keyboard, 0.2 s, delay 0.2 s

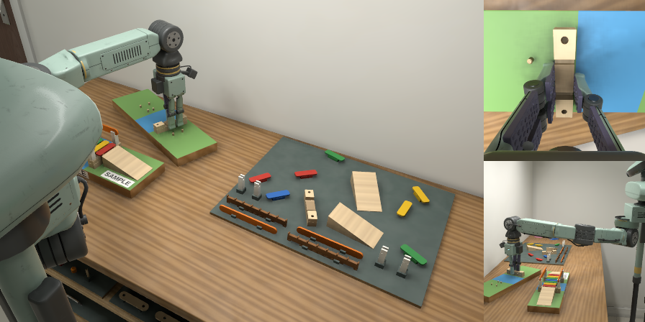R -185 638 1055, 0 100 0, -62 0 78, 19. Base. Camera 693, 1 60 80, 100 -2 0

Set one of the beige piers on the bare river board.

> f1 z15
